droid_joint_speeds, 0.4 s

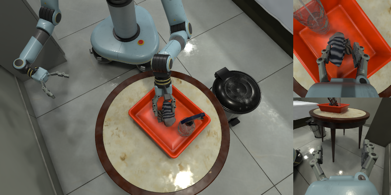R joints 40 12 68 90 -83 85, 606 -120 501, 19 96 -20, 98 -17 8, 104. L joints 35 28 107 14 -89 -154, 623 416 553, 53 20 -82, 36 -93 0, 63. Torso joints 97. Camera 905 452 1397, -36 -14 -92, -26 96 -5

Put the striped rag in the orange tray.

[0.00, 0.00, 0.00, 0.00, 0.00, 0.00, 0.00, 0.09, 0.07, 0.15, 0.08, -0.22, 0.04, 0.40, 0.000]
